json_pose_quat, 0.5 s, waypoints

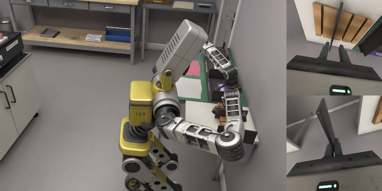R 386 -171 173, 33 -7 -94, 20 98 0, 6. L 473 128 124, 34 -4 -94, 13 99 0, 32. Base. Camera -88 -1051 1002, 2 81 -58, 100 0 4
{"right": {"position": [0.386, -0.171, 0.173], "rotation": [0.171, 0.101, 0.980, -0.018], "gripper": 0.006}, "left": {"position": [0.473, 0.128, 0.124], "rotation": [0.176, 0.067, 0.982, -0.010], "gripper": 0.032}, "base": [0.000, 0.000, 0.000]}

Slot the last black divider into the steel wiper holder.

{"right": {"position": [0.386, -0.171, 0.174], "gripper": 0.000}, "left": {"position": [0.472, 0.120, 0.109], "rotation": [0.176, 0.067, 0.982, -0.013]}}
